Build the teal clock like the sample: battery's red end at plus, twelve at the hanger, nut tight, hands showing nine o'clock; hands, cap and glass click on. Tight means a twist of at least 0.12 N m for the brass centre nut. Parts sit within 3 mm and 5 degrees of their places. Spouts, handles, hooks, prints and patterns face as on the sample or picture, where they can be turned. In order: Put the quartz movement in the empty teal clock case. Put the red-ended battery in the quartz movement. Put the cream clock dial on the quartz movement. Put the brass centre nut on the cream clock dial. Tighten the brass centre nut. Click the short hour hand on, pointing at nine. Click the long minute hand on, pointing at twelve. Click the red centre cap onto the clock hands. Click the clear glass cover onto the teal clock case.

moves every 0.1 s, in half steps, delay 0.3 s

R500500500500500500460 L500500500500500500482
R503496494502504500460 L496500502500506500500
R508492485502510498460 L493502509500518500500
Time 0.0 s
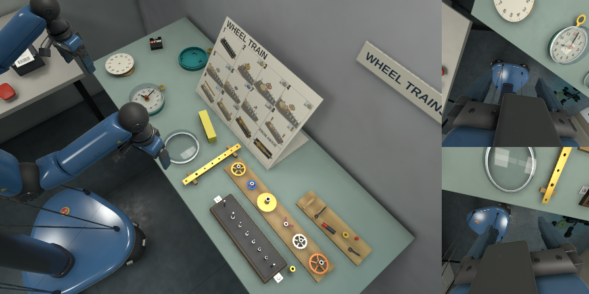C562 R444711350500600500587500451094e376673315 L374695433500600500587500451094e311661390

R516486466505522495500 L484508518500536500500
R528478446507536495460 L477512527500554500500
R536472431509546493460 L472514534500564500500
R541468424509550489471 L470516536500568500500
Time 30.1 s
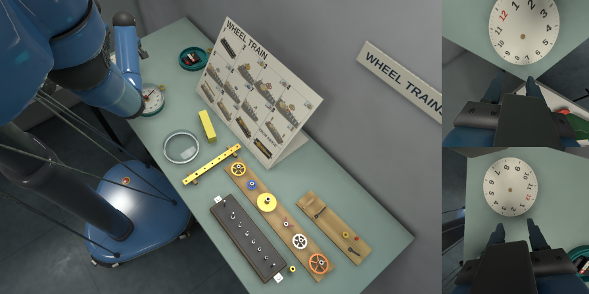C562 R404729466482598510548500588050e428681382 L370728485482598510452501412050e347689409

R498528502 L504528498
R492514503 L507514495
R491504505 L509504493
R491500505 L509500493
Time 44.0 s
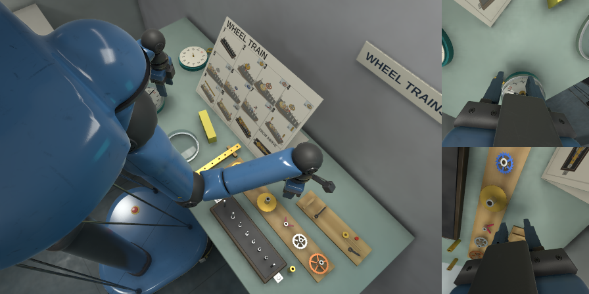C562 R552724329500600500531500595036e476688316 L445724430500600500472500404050e385686381

R567500452500502500500
R574500447
R576500444
R576500442
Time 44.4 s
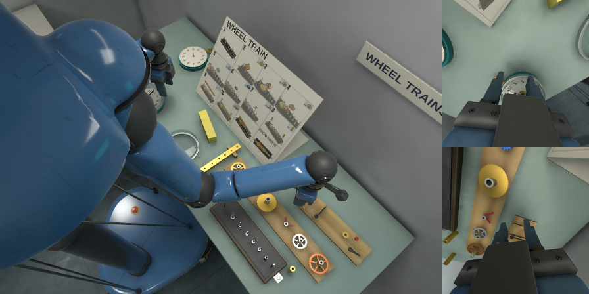C562 R561724322500600500531500595036e483686316 L445724430500600500472500404050e385686381

R578500442
R576500444500502498500
R572500447
R565504452
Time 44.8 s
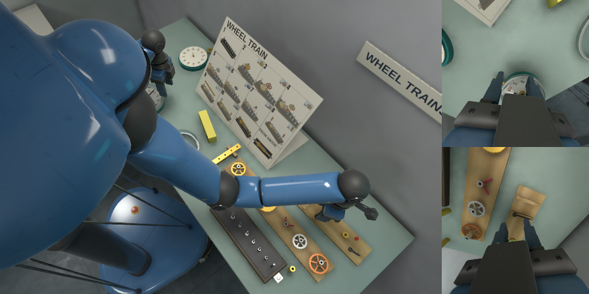C562 R578724309499600500532500595036e498681313 L445724430500600500472500404050e385686381

R546520466
R526534481
R509530493
R500520500
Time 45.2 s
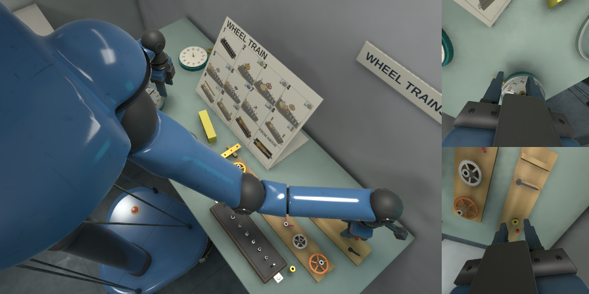C562 R593725298500600501533500594036e513672308 L445724430500600500472500404050e385686381

hold
hold
R500500500
hold
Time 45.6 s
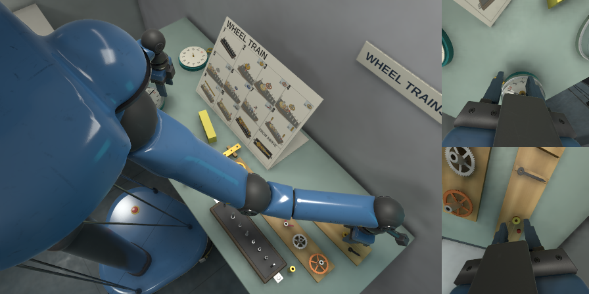C562 R595731297500600500533500594036e516669306 L445724430500600500472500404050e385686381

R500502500500502500494
R502506500
R504514500
R504522501
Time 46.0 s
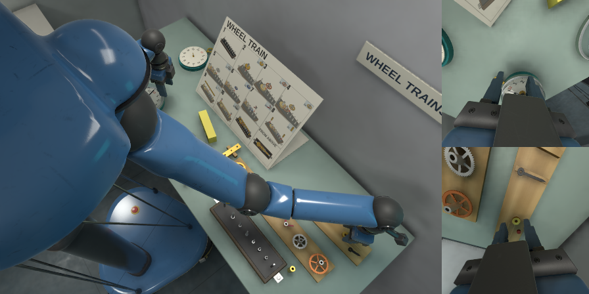C562 R595732297500600500533500594036e516670306 L445724430500600500472500404050e385686381

R502528502
R502524500
R500514500
R500506500
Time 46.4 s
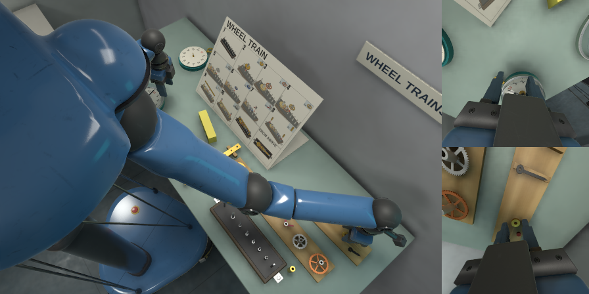C562 R596735297500600500534500594030e517669306 L445724430500600500472500404050e385686381

hold
hold
R500498500500500500470
hold
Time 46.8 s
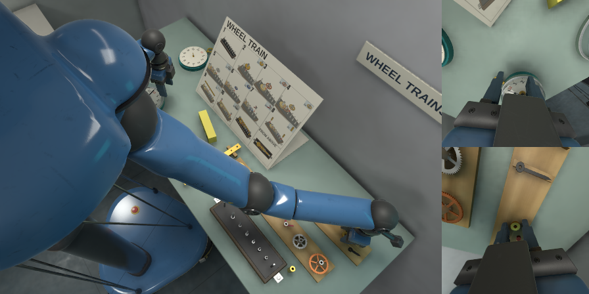C562 R596739297500600500534500594030e518668306 L445724430500600500472500404050e385686381

hold
hold
hold
hold
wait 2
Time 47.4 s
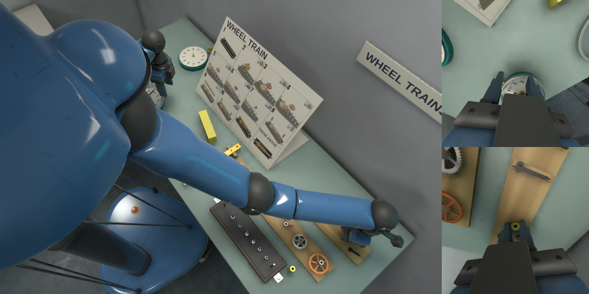C562 R596738297500600500534500594019e518668306 L445724430500600500472500404050e385686381

R498488498
R498470500
R489448507
R478432519
R453448540
